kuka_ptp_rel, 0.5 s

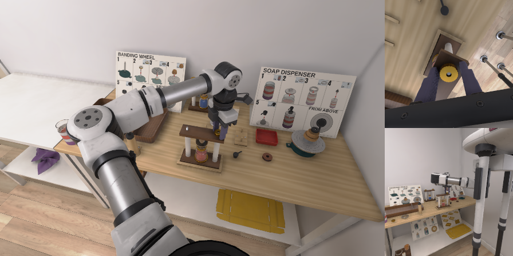R joints -57 97 85 105 82 93 2, 726 30 192, -1 0 -100, -78 -62 1, 37. Torso joints 666. Base. Head 13 44. Camera 250 19 662, 70 17 -69, 23 -97 0

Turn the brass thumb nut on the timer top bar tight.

PTP_REL {A1 -0.10, A2 2.75, A3 1.99, A4 -0.06, A5 -2.07, A6 -2.55, A7 -50.02}
